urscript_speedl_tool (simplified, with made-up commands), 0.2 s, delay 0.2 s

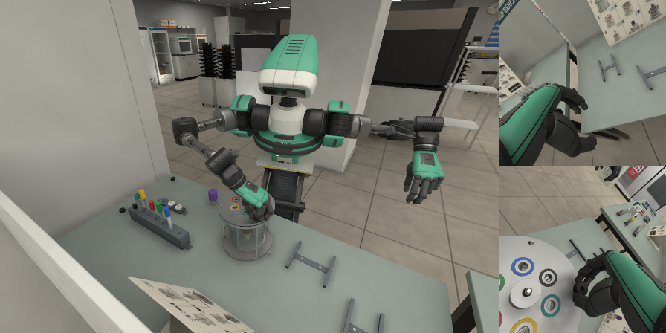R 17 499 540, -1 100 -1, 99 1 -17, 16, tips 15 32 124, 24 61 124, 6 64 124, -10 43 56, -22 42 51. L 502 440 570, -1 100 0, 29 0 96, 46, tips 15 -16 124, 24 -77 125, 6 -77 125, -10 -40 66, -22 -39 60. Base. Camera 703, 0 51 86, 100 1 0

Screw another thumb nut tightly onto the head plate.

right: speedl(in_tool([0.003, -0.004, -0.001, 0.00, 0.02, 1.63]), a=5)
right: rq_move(253)
right: set_thumb([0.000, 0.000, 0.000])
right: set_index([0.000, 0.000, 0.000])
right: set_middle([0.000, 0.000, 0.000])
right: set_ring([0.000, 0.000, 0.000])
right: set_little([0.000, 0.000, 0.000])
left: speedl(in_tool([0.000, 0.000, 0.000, 0.00, 0.00, 0.00]), a=5)
left: rq_move(133)
left: set_thumb([0.000, 0.000, 0.000])
left: set_index([0.000, 0.000, 0.000])
left: set_middle([0.000, 0.000, 0.000])
left: set_ring([0.000, 0.000, 0.000])
left: set_little([0.000, 0.000, 0.000])
set_base([0.000, 0.000, 0.00])
